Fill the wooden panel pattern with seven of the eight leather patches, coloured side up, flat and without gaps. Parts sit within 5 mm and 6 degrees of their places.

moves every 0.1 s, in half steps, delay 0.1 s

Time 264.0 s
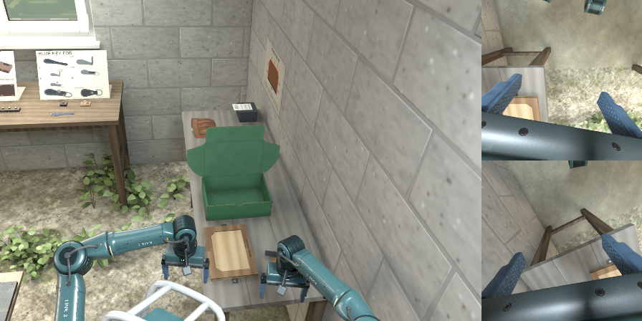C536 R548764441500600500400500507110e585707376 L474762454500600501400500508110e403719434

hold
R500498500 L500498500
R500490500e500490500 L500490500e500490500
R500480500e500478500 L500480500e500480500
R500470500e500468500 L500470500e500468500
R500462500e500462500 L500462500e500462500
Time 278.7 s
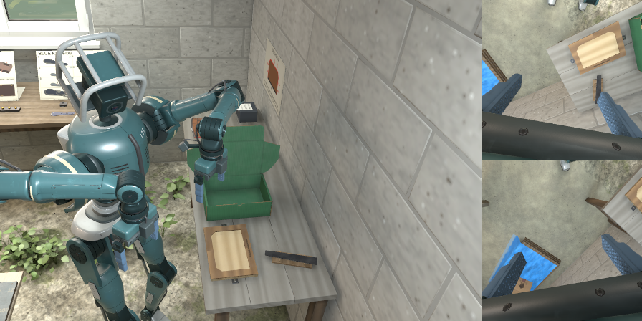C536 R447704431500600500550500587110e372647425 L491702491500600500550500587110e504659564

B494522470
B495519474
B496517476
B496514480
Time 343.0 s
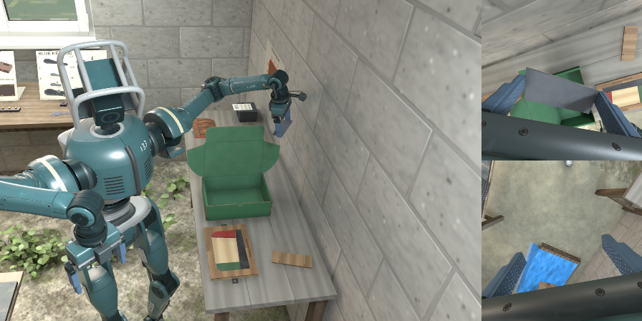C536 R429704412500600500566500575110e355647420 L559712602522597508464516408099e487689631

hold
hold
hold
L485518483499526502500
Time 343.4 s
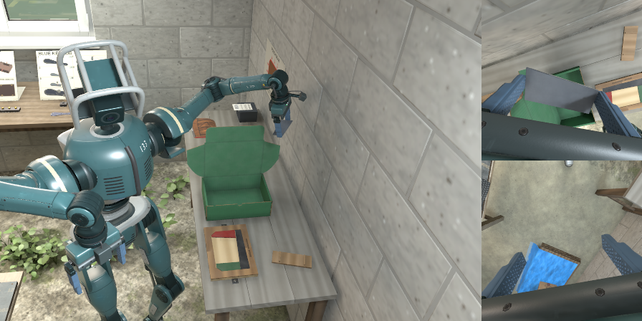C536 R429704411500600500566500575110e355647420 L559711601523597508463516408099e487689631

L471536465500554503500
L461548458499568504500
L460550457499572504500
L457552455499574504500e470506513
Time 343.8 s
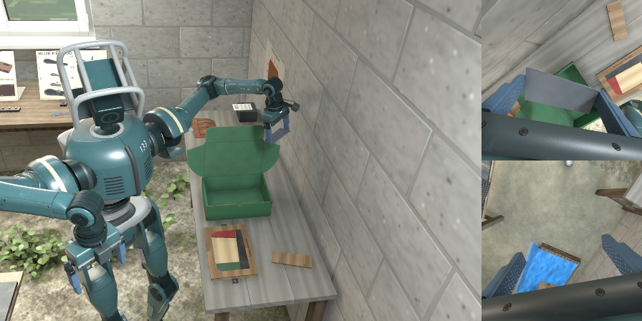C536 R429704411500600500566500575110e355647420 L553719595522598500432515428099e482688633

L457550455499574504500e477512510
L455550456499574504500
L455550456501574506500
L457550457502574504500
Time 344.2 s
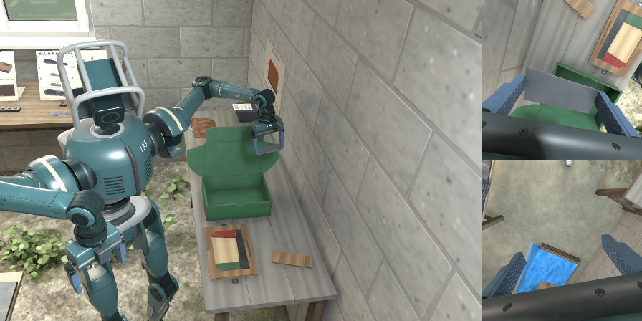C536 R429704411500600500566500575110e355647420 L544730585516598490404513474099e477690636

L457550457503574502500
L456550459503574502500e502510501
L456550459503574502500
L457550460502574501500
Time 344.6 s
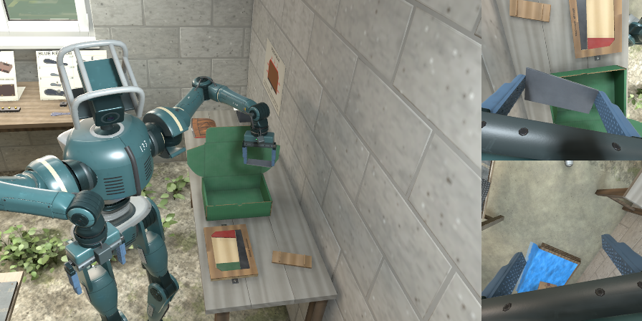C536 R429704411500600500566500575110e355647420 L535741576507599486404511527099e476690636

L457550460503574502500
L459550461504574501500
L459552461503574500500
L459554464503574500500
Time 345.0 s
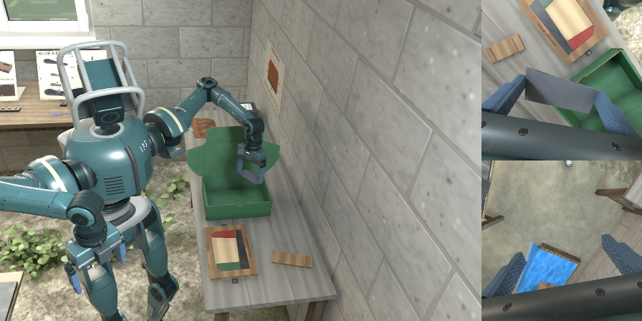C536 R429704411500600500566500575110e355647420 L526752568499599487433509574099e480691634

L463554467503572500500e532510487
L466556469503574500500
L467558470501574498500
L469560474502574497500
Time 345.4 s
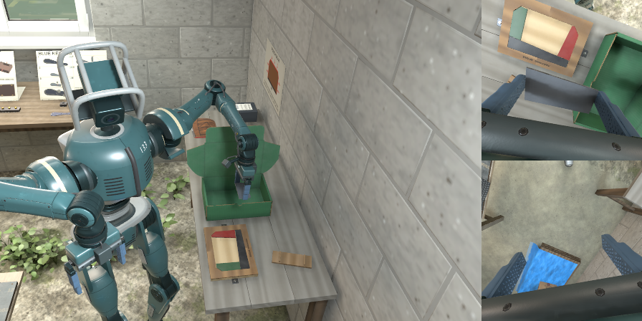C536 R429704411500600500566500575110e355648421 L518763561493599492480507598099e487692631

L471562475502574497500
L475564476501574496500
L479564479501572496500
L479568481501572496500
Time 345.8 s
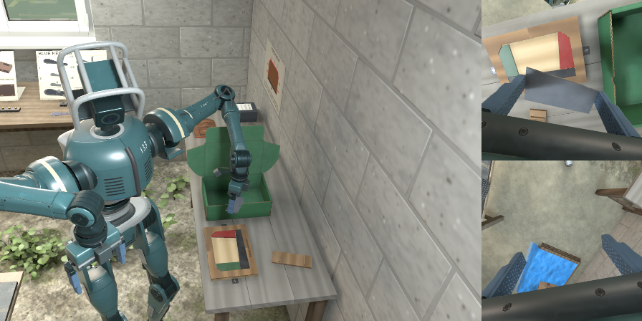C536 R429704411500600500566500575110e355648421 L513777556493600497534505594099e497694625

L482568484500572497500
L482570484498574496500
L483570482498574496500e537530461
L485570483498574496500e536530459
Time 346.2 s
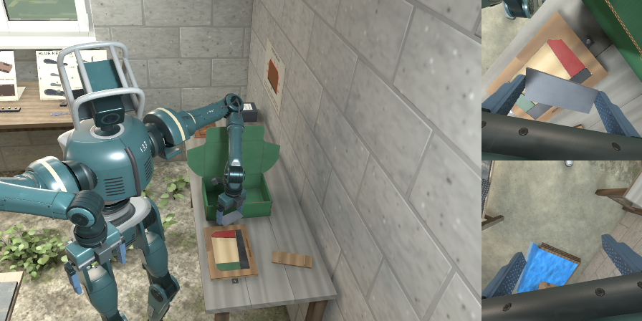C536 R429704411500600500566500575110e355648421 L509792552495600500577503563099e505700618

L485572483498572496500e534530458
L487574488498562496500
L490574490497550498500
L492566494498528499500
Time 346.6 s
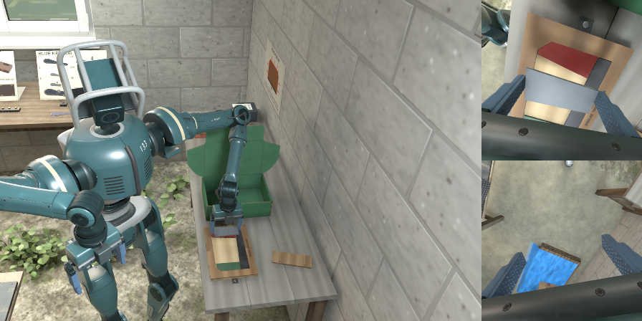C536 R429704411500600500566500575110e355647420 L506807549498600501598501520099e512707609

L497552498500510500500
L500530500
hold
hold
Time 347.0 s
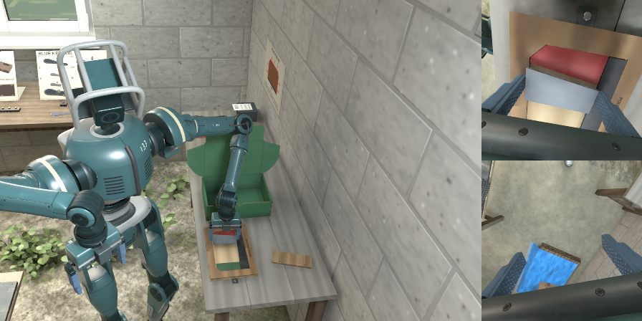C536 R429704411500600500566500575110e355647420 L505817548499600501599501511099e515713604

hold
hold
hold
L500498500
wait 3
L502506501498500499500
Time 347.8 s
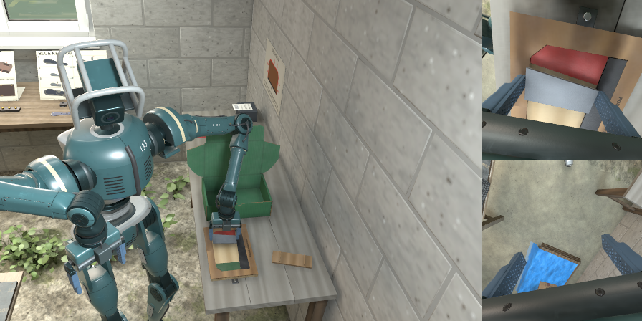C536 R429704411500600500566500575110e355647420 L505816548499600501599501511099e515713604

L502514501
L502514501
L500508500
L500504500
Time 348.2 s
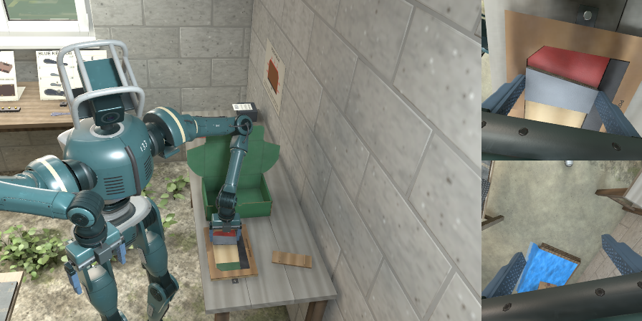C536 R429704411500600500566500575110e355647420 L506819548499600500599501511099e515714603

L500504500
hold
hold
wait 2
L500500500500500500510
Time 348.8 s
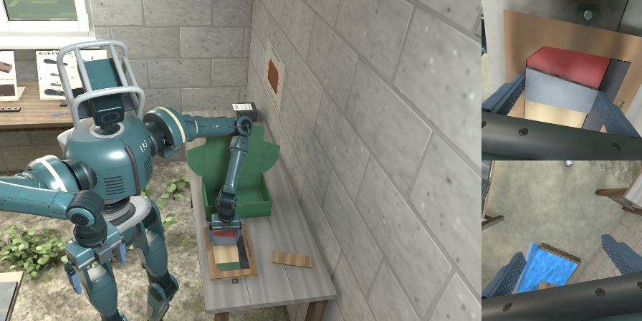C536 R429704411500600500566500575110e355647420 L506819548499600500599501511099e515714603

L500500500500500500507
hold
hold
L500486500
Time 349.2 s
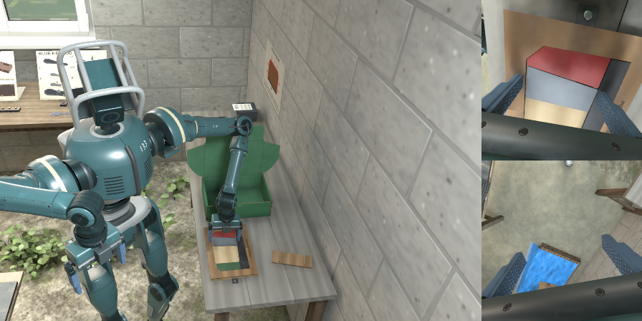C536 R429704411500600500566500575110e355647420 L506819548499600500599500511106e515714603

L500458500
L501442498500500500503
L501444498
L500460500
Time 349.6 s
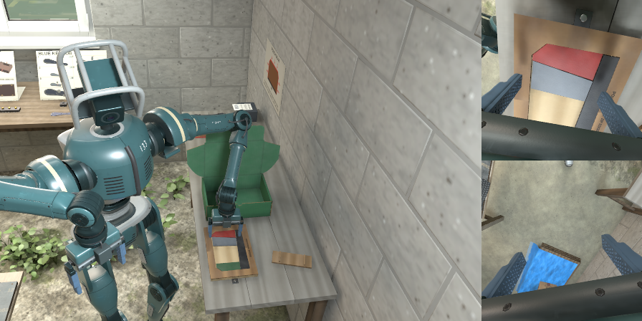C536 R429704411500600500566500575110e355647420 L506810548500600500599500511109e514710606

L500482500
L500494500
hold
hold
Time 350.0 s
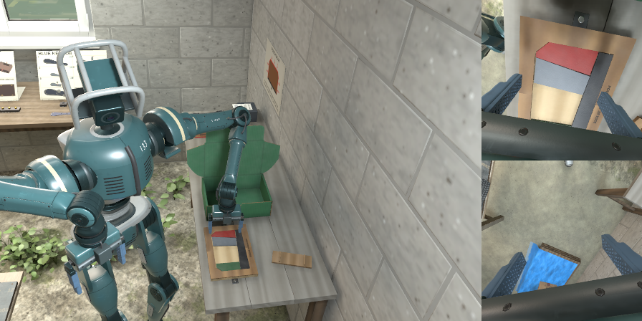C536 R429704411500600500566500575110e355647420 L506807548499600500599501511109e513708609

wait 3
L504472501499478502496
L509440502498456503490
L515414504496440502500
L518404503495432504493
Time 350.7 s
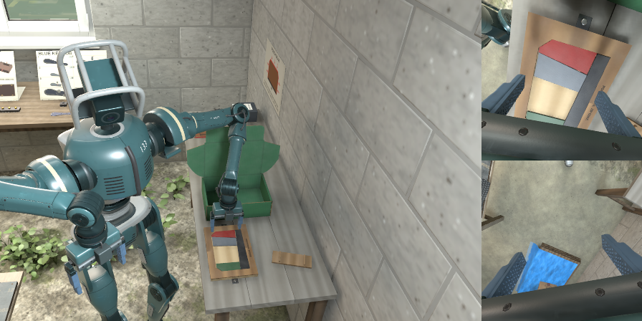C536 R429704411500600500566500575110e355647420 L507801548498600499596502526099e511705612

L521400506495428504500
L525402507493428502494
L528404509494426501500
L531404509494426501493e454484538
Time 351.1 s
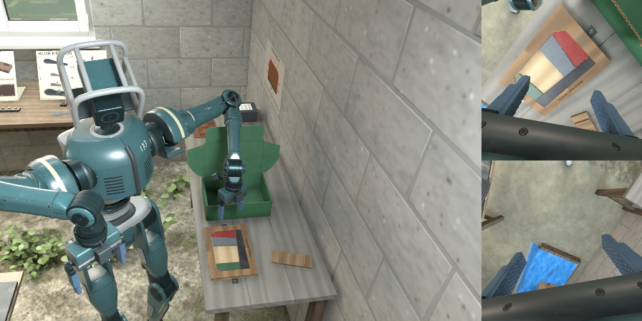C536 R429704411500600500566500575110e355647420 L511780550499600493572506570086e501696622

L534406508493428500500e455494533
L537406511493428500494
L540408513494426498500
L545408514495426496494
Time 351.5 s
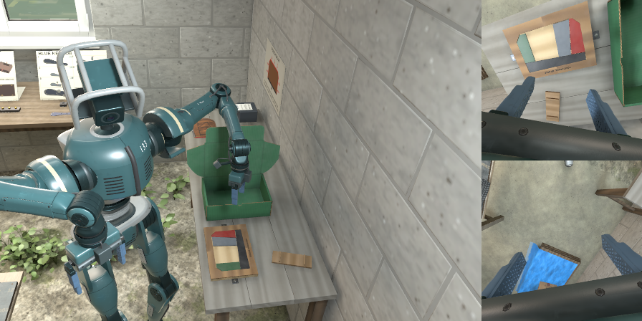C536 R429704411500600500566500575110e355647420 L517760552504599488527510596073e492694628

L548410516495428496500
L551410519495428496493
L553412520496428495500
L555414520498428493494
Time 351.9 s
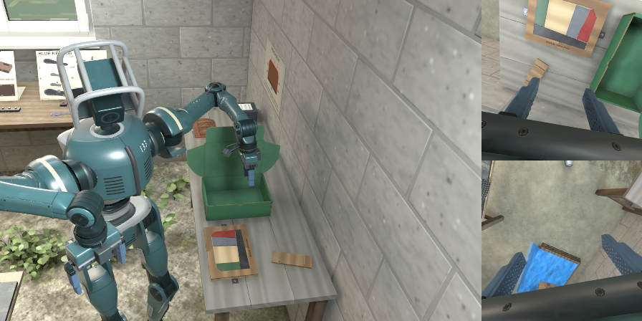C536 R429704411500600500566500575110e355647420 L527740555513599488474514596060e490694630

L557418521498428493500
L556420522499430492497
L545436520500444493500
L535454514501460496500
